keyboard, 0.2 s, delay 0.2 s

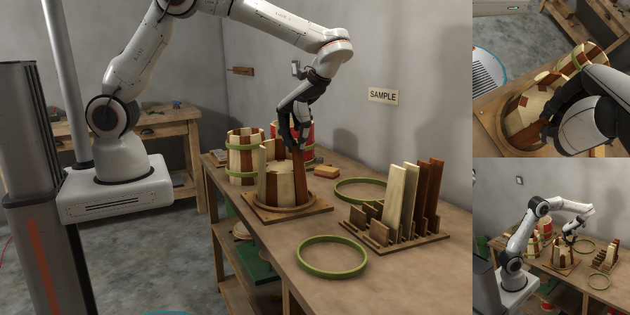R 160 284 989, 5 99 -10, -63 11 77, 4, tips 22 54 176, 33 80 178, 9 78 178, -14 61 79, -31 59 72. Base. Camera 494, -2 30 95, 100 8 0

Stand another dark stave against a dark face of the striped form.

> f2 x4 thumb -1 -11 4 index 1 7 3 middle 0 6 3
